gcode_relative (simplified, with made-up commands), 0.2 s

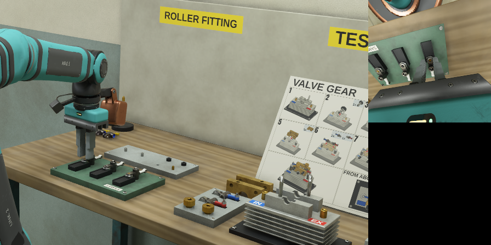R 331 187 52, 0 1 -100, -22 98 1, 19. Camera -470 -1083 551, 64 72 -26, 76 -65 6

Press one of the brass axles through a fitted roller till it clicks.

G91 G1 X34.0 Y-24.6 Z5.4 A0.0 B0.0 C0.0 S24.0
